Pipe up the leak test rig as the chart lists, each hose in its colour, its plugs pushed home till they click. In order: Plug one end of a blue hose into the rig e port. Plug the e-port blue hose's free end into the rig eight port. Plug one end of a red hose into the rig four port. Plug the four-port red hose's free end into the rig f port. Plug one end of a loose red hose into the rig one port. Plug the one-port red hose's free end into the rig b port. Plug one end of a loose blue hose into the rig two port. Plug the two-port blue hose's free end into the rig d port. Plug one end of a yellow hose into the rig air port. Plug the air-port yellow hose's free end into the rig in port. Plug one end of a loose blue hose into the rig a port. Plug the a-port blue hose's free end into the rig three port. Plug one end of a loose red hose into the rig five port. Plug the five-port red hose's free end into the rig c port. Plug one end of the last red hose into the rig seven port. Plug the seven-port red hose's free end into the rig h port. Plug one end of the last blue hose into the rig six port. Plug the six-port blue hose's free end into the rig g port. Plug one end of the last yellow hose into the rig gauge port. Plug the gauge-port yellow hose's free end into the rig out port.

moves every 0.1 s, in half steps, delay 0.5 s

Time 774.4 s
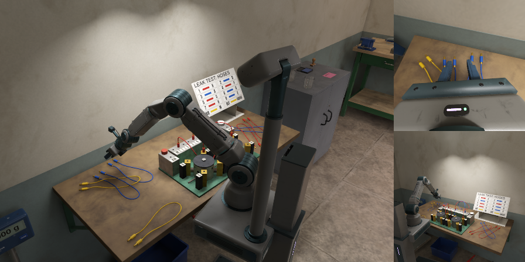C531 R390747590437570534545498589036e486645543

hold
hold
hold
R496514500500500500493
R492528502498500498500
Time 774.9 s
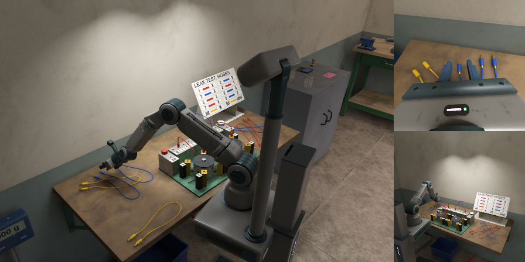C531 R383760589431561538548500588036e481658552

R488542502498500496500
R490542502
R494538498498500498500
R498530500
R500520500
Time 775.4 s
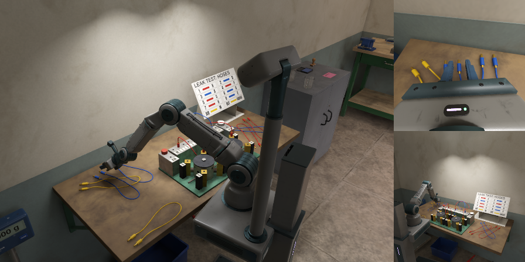C531 R383762589431561538548500588029e481658553

R500512500
hold
hold
hold
R500500500500500500472
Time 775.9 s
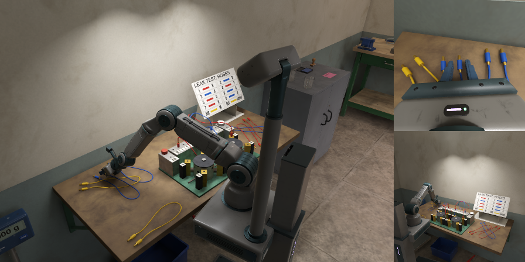C531 R381771590432563537548500587029e477666554

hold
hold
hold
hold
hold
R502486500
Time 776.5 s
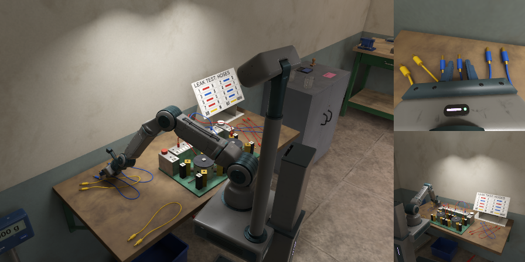C531 R381772589432563537548500588027e477667554

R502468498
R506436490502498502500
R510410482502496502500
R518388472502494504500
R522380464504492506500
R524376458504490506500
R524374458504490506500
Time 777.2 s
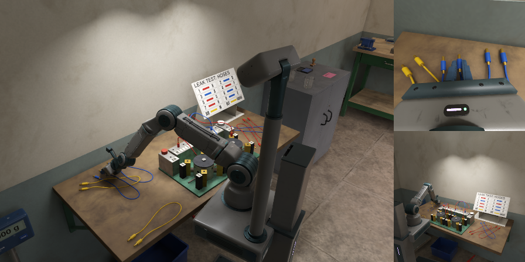C531 R381770589432563537548500587012e478665554

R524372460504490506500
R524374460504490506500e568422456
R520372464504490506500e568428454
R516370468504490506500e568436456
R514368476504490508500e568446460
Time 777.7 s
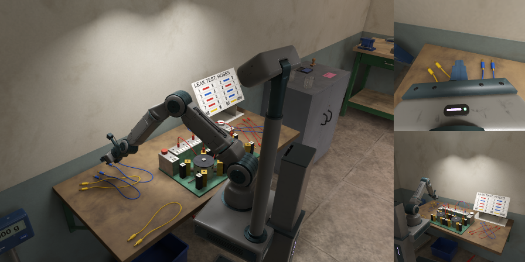C531 R385743582428560535543500590000e489645549

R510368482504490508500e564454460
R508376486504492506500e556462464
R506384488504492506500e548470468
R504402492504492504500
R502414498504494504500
